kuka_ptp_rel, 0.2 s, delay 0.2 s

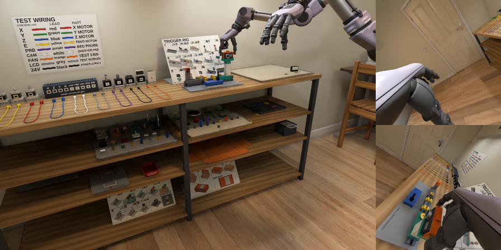R joints 43 9 57 26 -69 -34, 689 -310 1028, 1 -1 -100, 89 45 0, 53, tips 15 0 124, 25 92 126, 5 44 72, -11 41 64, -27 37 58. L joints 10 16 130 155 106 -143, 472 334 1141, 12 23 -97, -62 -74 -25, 96, tips 15 12 123, 26 -105 124, 5 -106 125, -16 -106 122, -40 -102 103. Torso joints 701. Base. Camera 552 1267 1236, 23 -89 -39, -97 -23 -5

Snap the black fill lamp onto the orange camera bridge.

R: PTP_REL {A1 0.11, A2 0.12, A3 1.75, A4 -0.20, A5 -1.70, A6 0.80}
R: GRIP(53.5)
